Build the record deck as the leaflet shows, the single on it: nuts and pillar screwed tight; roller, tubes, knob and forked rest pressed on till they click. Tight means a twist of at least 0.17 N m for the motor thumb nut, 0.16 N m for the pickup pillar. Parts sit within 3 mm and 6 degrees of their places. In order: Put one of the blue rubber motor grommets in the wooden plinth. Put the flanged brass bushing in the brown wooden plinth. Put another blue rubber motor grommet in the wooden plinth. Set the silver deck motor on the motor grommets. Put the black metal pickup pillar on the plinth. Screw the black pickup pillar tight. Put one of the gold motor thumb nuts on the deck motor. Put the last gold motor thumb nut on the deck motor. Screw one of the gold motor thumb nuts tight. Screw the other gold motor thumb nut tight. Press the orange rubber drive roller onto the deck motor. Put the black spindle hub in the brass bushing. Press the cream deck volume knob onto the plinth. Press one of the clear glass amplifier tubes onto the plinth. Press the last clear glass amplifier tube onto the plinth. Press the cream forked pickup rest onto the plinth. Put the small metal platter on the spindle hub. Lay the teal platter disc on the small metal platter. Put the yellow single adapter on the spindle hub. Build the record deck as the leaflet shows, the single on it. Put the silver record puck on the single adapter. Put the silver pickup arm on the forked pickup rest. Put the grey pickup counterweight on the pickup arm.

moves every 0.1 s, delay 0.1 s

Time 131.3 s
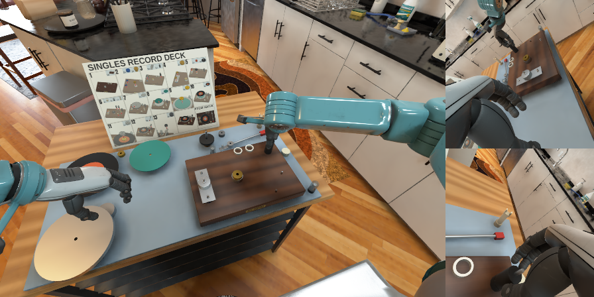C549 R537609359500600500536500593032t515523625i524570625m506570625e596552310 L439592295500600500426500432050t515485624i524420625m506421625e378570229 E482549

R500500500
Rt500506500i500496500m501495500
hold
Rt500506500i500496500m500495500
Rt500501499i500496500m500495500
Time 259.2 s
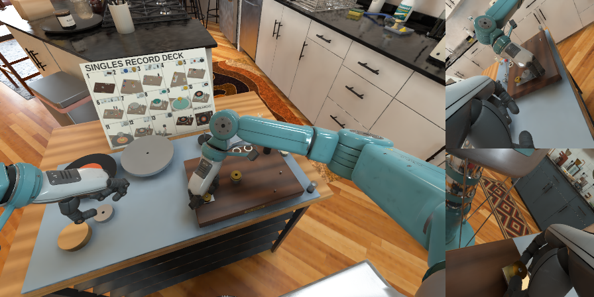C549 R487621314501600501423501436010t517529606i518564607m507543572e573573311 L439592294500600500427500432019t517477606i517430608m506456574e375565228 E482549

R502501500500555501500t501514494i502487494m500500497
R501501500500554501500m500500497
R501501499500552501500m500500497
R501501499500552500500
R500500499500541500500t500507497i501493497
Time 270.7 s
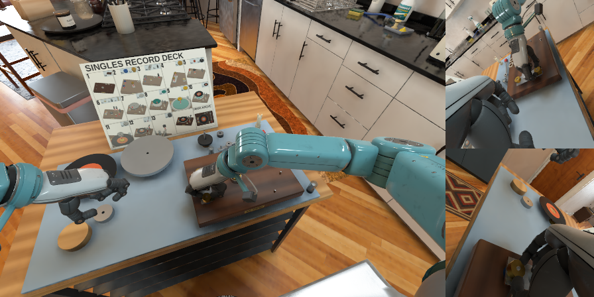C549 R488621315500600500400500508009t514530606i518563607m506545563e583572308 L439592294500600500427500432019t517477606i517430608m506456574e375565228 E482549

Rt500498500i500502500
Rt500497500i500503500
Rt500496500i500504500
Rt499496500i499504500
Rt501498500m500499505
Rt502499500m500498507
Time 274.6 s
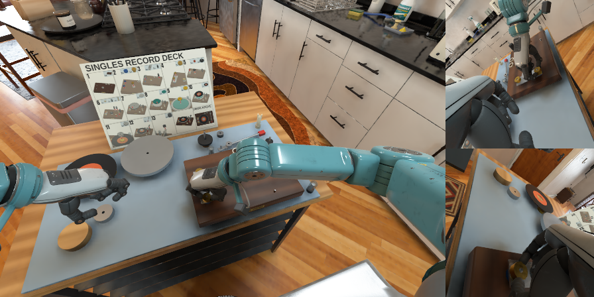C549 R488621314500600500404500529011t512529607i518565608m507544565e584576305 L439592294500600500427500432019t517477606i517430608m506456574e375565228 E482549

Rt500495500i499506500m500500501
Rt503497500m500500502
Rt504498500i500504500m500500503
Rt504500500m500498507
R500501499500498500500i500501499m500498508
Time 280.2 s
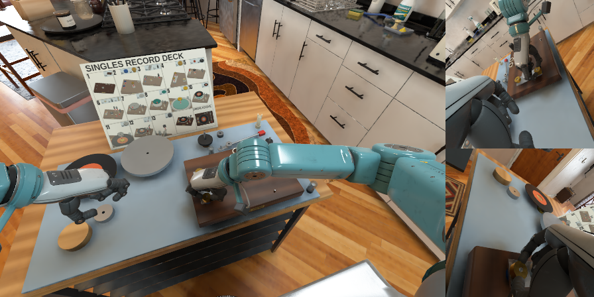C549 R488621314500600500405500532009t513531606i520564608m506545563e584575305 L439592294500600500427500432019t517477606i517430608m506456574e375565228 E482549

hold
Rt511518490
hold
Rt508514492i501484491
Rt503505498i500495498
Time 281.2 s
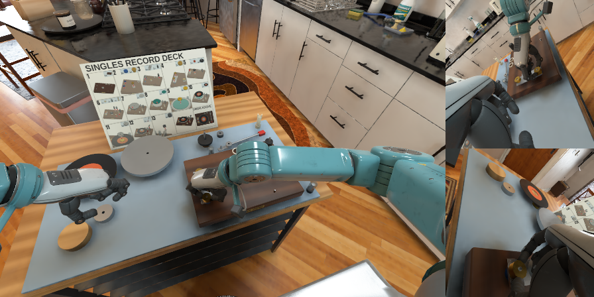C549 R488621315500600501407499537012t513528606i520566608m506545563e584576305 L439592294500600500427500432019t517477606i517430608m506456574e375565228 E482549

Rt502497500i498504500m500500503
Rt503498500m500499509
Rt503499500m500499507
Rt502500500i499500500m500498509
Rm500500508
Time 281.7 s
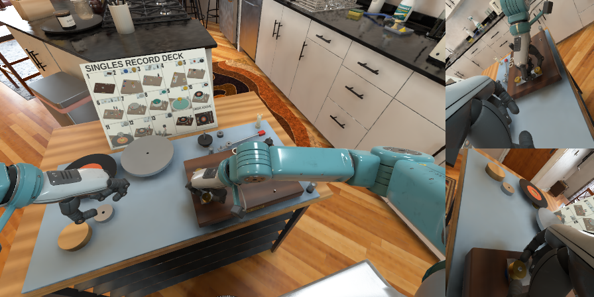C549 R488621315499600501407499537017t515524606i518570608m506543570e584576305 L439592294500600500427500432019t517477606i517430608m506456574e375565228 E482549

Rt501500500m500501508
Rm499503506
Rm499502504
hold
hold
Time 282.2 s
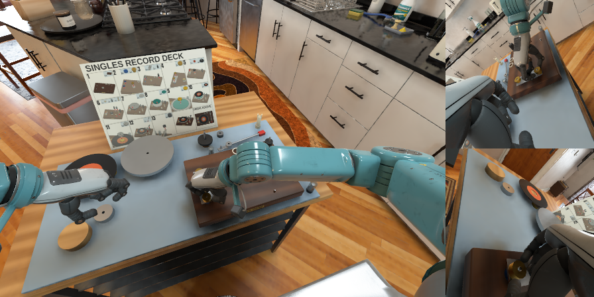C549 R488621315499600501407499537018t517524606i517570608m506543579e584576305 L439592294500600500427500432019t517477606i517430608m506456574e375565228 E482549

R499502500499498499500
R499502500499487499500m500501501
R499502500499474499500m501501500
R500502500499465500500
R499501499499461500500m500501499
R499500499500460500500m500500496
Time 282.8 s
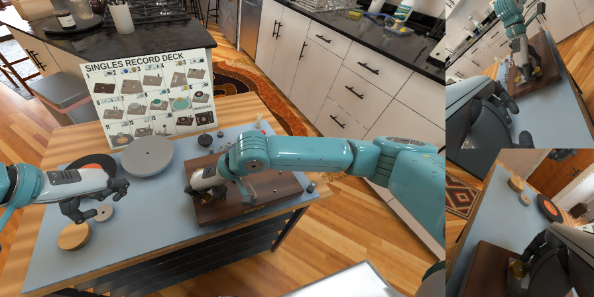C549 R488621315500600500400500498018t517524606i517569607m506544579e583569310 L439592294500600500427500432019t517477606i517430608m506456574e375565228 E482549

R499500499500460500500m500499496
R499500499499463500500m500500498
R499500499499469500500m500499499
R499500500500481501500
hold
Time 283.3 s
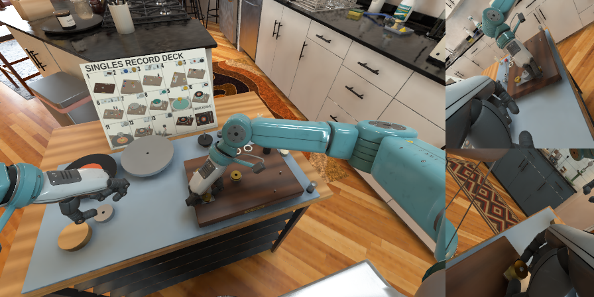C549 R488621314500600500421500439018t517524606i517570608m506544575e573567314 L439592294500600500427500432019t517477606i517430608m506456574e375565228 E482549

R500500500500499500500
hold
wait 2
Rt501503500i500497500
Rt501505500i501495500
Ri501495500
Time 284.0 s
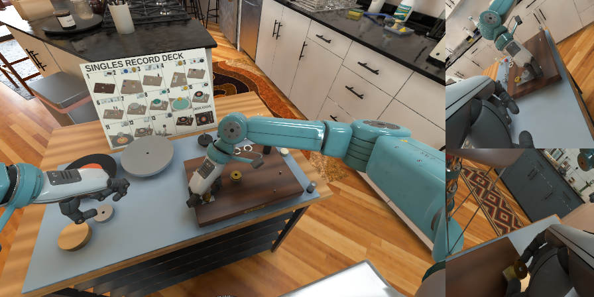C549 R487621314499600500423499436014t517527606i517567608m506543575e572567314 L439592294500600500427500432019t517477606i517430608m506456574e375565228 E482549

Ri500495500
Rt500502500i499500500
Rt500497500i500499500
R500501500t500505497i501492496m500500498
Rt501514493i503484491m500500497
Rt502519491i504480488m500500497
Rm500500497
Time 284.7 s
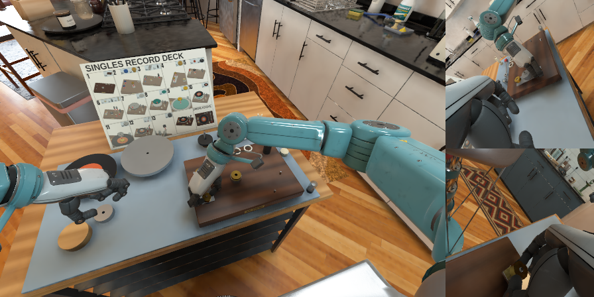C549 R487621314499600500423499436009t518529606i518563607m506543572e572567314 L439592294500600500427500432019t517477606i517430608m506456574e375565228 E482549

R500500500500501500500t502520490i504479488m500500497
R500500500500505500500t502520490m500500497
R501501500500510500500m500500497
R501501500500514500500
R501501500500517500500t503520489i503479487m500500497
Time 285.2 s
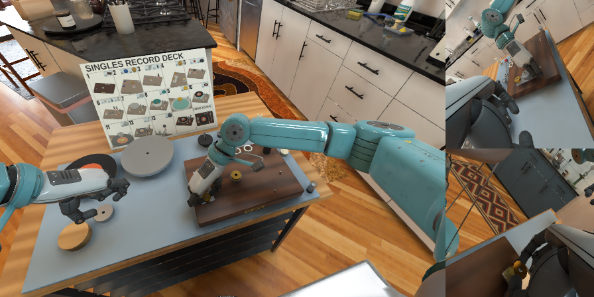C549 R487621314500600500415500447009t516530607i519563608m506543567e575567313 L439592294500600500427500432019t517477606i517430608m506456574e375565228 E482549

R500501501500518500500
R500501502500517500500m500500497
R500501502500516500500
R500501503500514500500
R500501503500510500500m500501499
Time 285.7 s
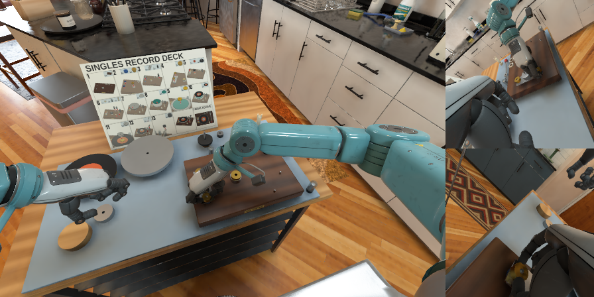C549 R488621314500600500404500471009t512530607i519563608m506543564e580568312 L439592294500600500427500432019t517477606i517430608m506456574e375565228 E482549

Rt509520488
hold
hold
R500501503501506500500t510521488m500501500
R500501504501511500500
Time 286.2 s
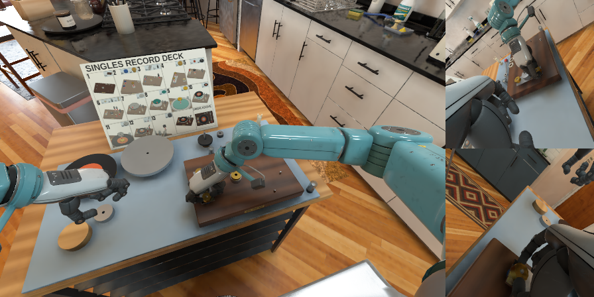C549 R488621314500600500403500477009t511530607i519564609m506545563e581568311 L439592294500600500427500432019t517477606i517430608m506456574e375565228 E482549

R500501504500514500500
R500501504500513500500t511521488
R500501504501509500500e503499500
hold
R500501504500503500500
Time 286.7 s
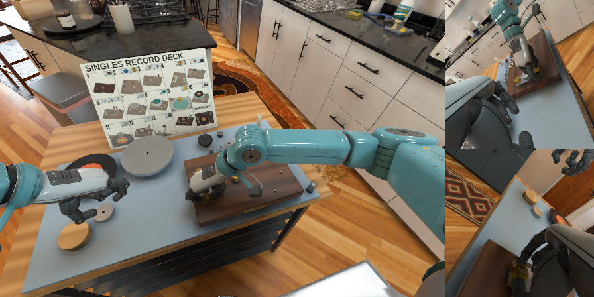C549 R488620314500600500400500492009t511530607i519564609m506545563e583568310 L439592294500600500427500432019t517477606i517430608m506456574e375565228 E482549

Rt513521488
Rt510517492i502483491
Rt504506498i500494498
Rt498500500i499501500
Rt498499500i498502500
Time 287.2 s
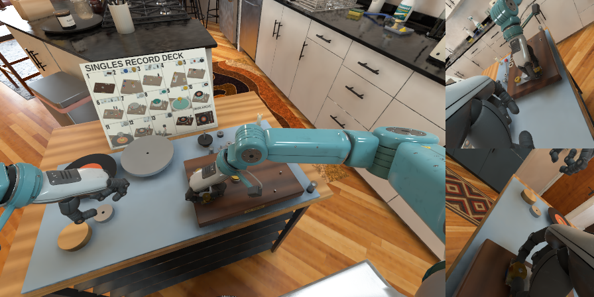C549 R488620314499600500400499493010t512530607i520564609m506545563e583568310 L439592294500600500427500432019t517477606i517430608m506456574e375565228 E482549

Rt498497500i499502500
R500501501t499497500i499503500
Rt500495500i499506500m500499502
Rt503497500i498506500m500499505
Rt505498500i498505500m500498507
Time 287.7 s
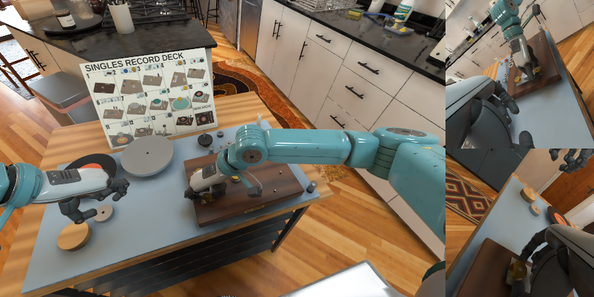C549 R488621314500600500400500494017t511525607i519569608m506544565e583568310 L439592294500600500427500432019t517477606i517430608m506456574e375565228 E482549

Rt505500500i498503500m500499507
Ri498502499m500500506
Ri499500500
Rt502500499i500498500
hold
hold
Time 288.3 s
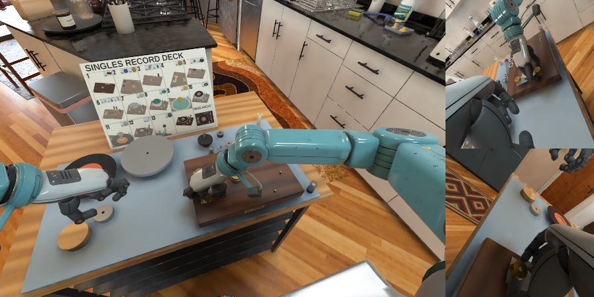C549 R488621314500600500400500494018t517525606i517571608m506544574e583568310 L439592294500600500427500432019t517477606i517430608m506456574e375565228 E482549

R499492501500498500500t500497500i500501500
R499484503500495500500
R498483507500490500500
R497488511500486500500
R495491513500483500500
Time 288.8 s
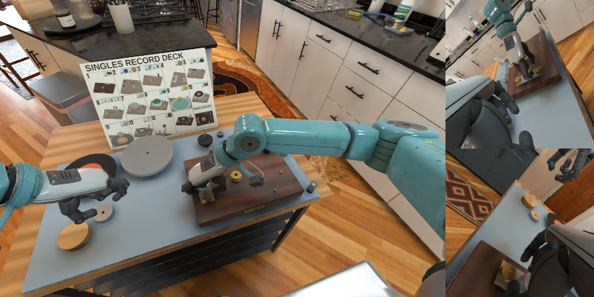C549 R487615317499600500402500481021t517522606i517572608m506544574e581564313 L439592294500600500427500432019t517477606i517430608m506456574e375565228 E482549

R495494513500481500500
R495496513500481500500
R495497513500481500500
R495498513500481500500
R495499514500482500500
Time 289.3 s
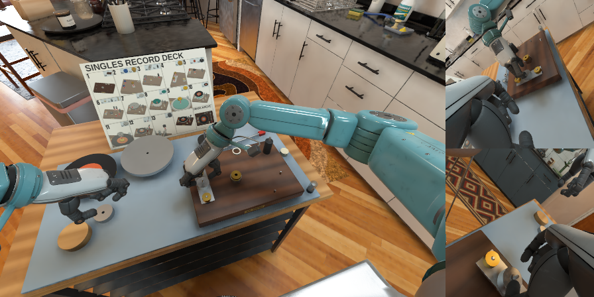C549 R484612324499600500415499448021t517522606i517572608m506544574e570563316 L439592294500600500427500432019t517477606i517430608m506456574e375565228 E482549

R496500514500482500500
R496501513501481500500
R495503513501481500500
R495504513500482499500
R496506511500485499500
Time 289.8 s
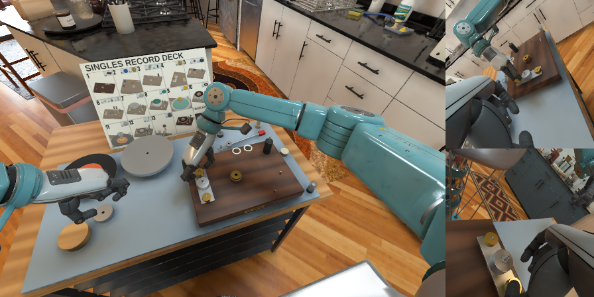C549 R482613331499600499437499422021t517522606i517572608m506544574e555561318 L439592294500600500427500432019t517477606i517430608m506456574e375565228 E482549

R497509508501488500500
R499506504501493500500
hold
R500500501
hold
hold
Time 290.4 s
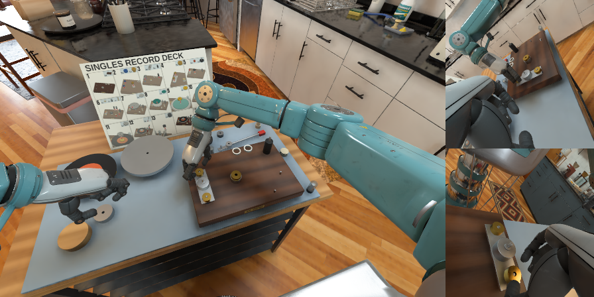C549 R481616334500600500447500415021t517522606i517572608m506544574e549561318 L439592294500600500427500432019t517477606i517430608m506456574e375565228 E482549

R500503500
R499507500
R499509500
R499508500t499502500i500497500
R500506500t500508500i500495500
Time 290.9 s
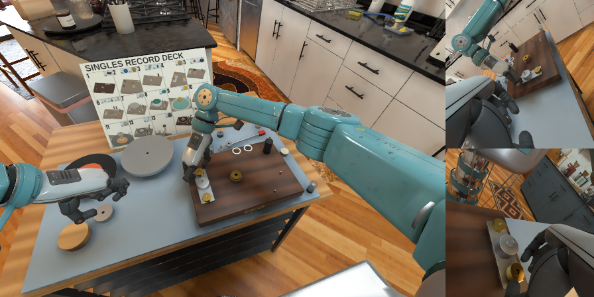C549 R481618334500600500447500415021t517522606i517571608m506544574e549562318 L439592294500600500427500432019t517477606i517430608m506456574e375565228 E482549

R500504500t501510500i501495500
Rt501504500i501495500
R500500501500503500500t500495500i501495500
R500500500500517500500t500496500i500499500e518501501
R500501501500532500500t499502499i500497498m500500498
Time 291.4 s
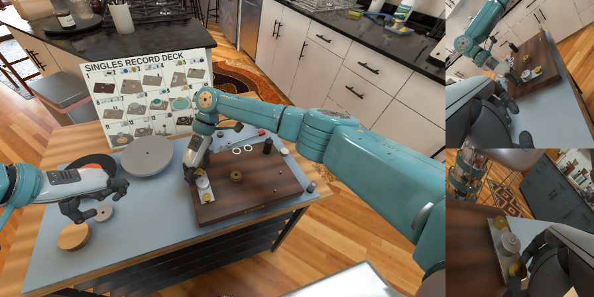C549 R481620334500600500438500421014t517525606i518564608m506544574e551563317 L439592294500600500427500432019t517477606i517430608m506456574e375565228 E482549

R502501501500544500500t500508497i501494496m500500497
R502501501500551500500t500509497i501492496m500500497
R502500501500552500500t501508497i502490496m500500497
R501500500500550501500t502509497m500500497e532511490
R501500500500546501500t501509497i502489496m500500497e521521485
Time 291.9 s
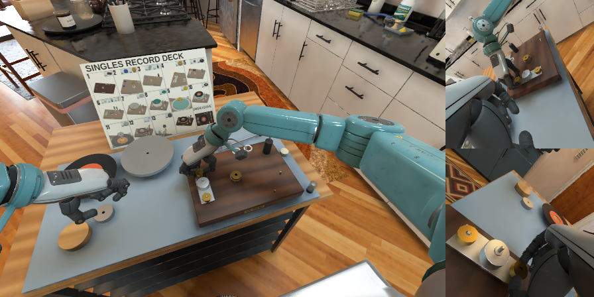C549 R481620334501600500400501497010t517529606i518564607m506544569e572567314 L439592294500600500427500432019t517477606i517430608m506456574e375565228 E482549

R501500499500542501500t501508497i502491496
R500500499500530501500t500503498i500496498m500500501
Rt500499500i500500499
R499500499500491500500t500498500i500501500
R499500499500471499500t500497500i500502500
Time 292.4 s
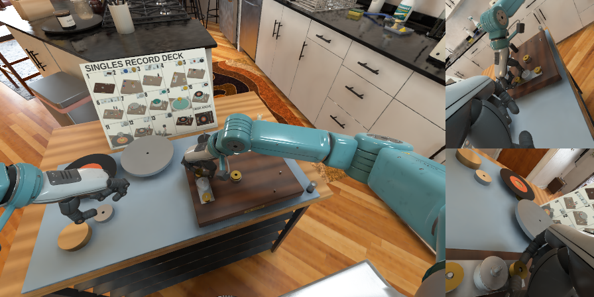C549 R481620334500600500406500533011t517528606i518564607m506544569e575572311 L439592294500600500427500432019t517477606i517430608m506456574e375565228 E482549

R499501500500460499500t500497500i500503500
R499500501500456500500i499503500
R500499501500453501500i499503500m500500502
R499499500499449501500t500499500m500500504
R498500499499448500500t500505500i500495500m500500505
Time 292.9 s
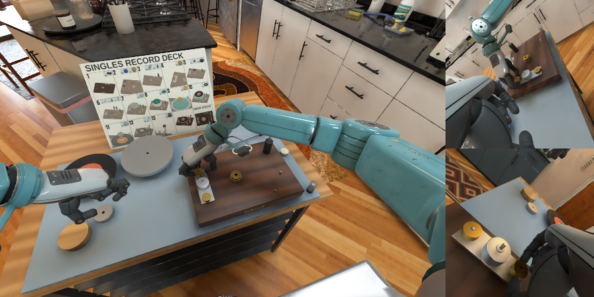C549 R481620334500600500412500453016t517525606i517569608m506544571e563567316 L439592294500600500427500432019t517477606i517430608m506456574e375565228 E482549

R498499498500453500500i500495500
R500499498500465500500i500495500
R500499499500482500500t500499499i500499499
R500500500500502499500t500504498i501496498m500500498e502497502
R501501501501522499500t500508496i501492496m500500497e525502501
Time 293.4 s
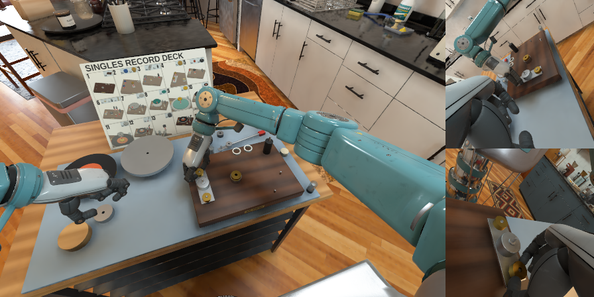C549 R481620334499600499443499418012t517527606i518564607m506544574e549563317 L439592294500600500427500432019t517477606i517430608m506456574e375565228 E482549

R501501501501538499500t501510496i502491496m500500497
R501501500500548500500t502510496i502490496m500500497
R502500501500552500500t502511496m500500497
R502501500500551500500m500500497
R501501499500548501500m500500497e526519485
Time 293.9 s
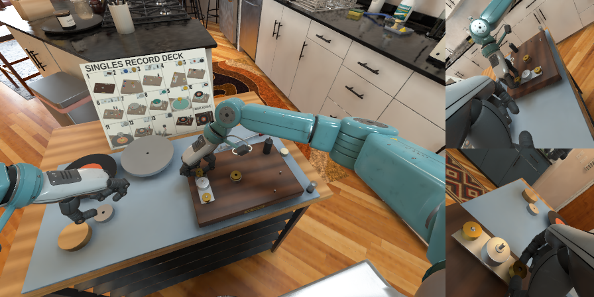C549 R481620334501600500401501487009t516529606i518563607m507544569e570567315 L439592294500600500427500432019t517477606i517430608m506456574e375565228 E482549

R501501499500545501500e515527482
R500501499500538501500t502507497i501493497
R500501499501523500500t500501499i500498499m500500501
R499501500501505500500t500499500i500501500
R499501500500483500500t500498500i500501500
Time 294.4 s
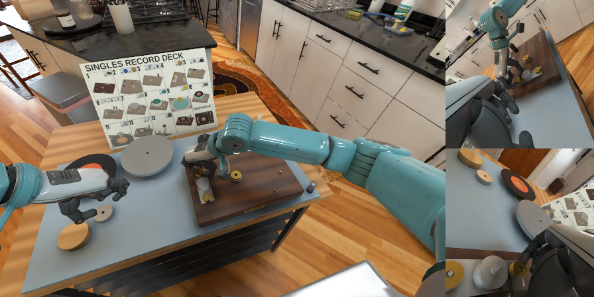C549 R481620334500600500407500537010t516529607i518564607m507544568e574575309 L439592294500600500427500432019t517477606i517430608m506456574e375565228 E482549

R499501500500465500500t500497500i500502500
R499500500500457500500t500497500i500502500
R499500500500454500500t500496500i500504500
R499499500499450500500t500498500m500500501
R498499500499447500500t501503500i499498500m500500506
